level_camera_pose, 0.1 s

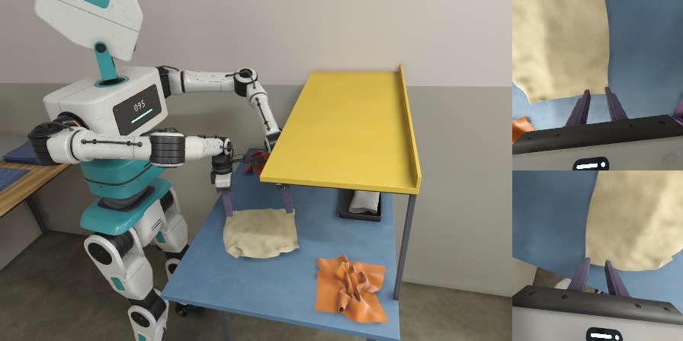R -166 799 1055, 0 100 0, 0 0 -100, 36. L 48 799 1052, 12 99 1, 0 -1 100, 36. Base. Camera 841, -4 52 85, 100 9 0
R458700514500600500500500400036 L512700513512599501500499600036 B500500500

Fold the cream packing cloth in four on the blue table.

R458703514500600500499500400036 L513703513511599500501500600036
